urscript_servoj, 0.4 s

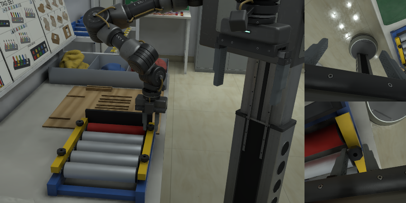R joints 69 34 -114 127 -71 -35 145, 307 -230 99, 0 0 -100, -59 81 0, 31. L joints 130 27 -129 90 -72 35 147, 564 287 473, 0 0 -100, 0 -100 0, 110. Torso joints 894. Base. Camera 1097 598 691, -64 -66 -39, -73 68 3
servoj([1.2046, 0.5989, -1.9859, 2.2229, -1.2346, -0.6138, 2.5268]) # right
rq_move(183) # right
servoj([2.2614, 0.4728, -2.2436, 1.5720, -1.2573, 0.6027, 2.5576]) # left
rq_move(0) # left
set_torso([0.894])
set_base([0.000, 0.000, 0.0000])

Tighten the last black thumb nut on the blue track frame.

servoj([1.2069, 0.6000, -1.9867, 2.2253, -1.2349, -0.6123, 2.4242]) # right
rq_move(158) # right
set_base([0.000, 0.000, -0.0002])
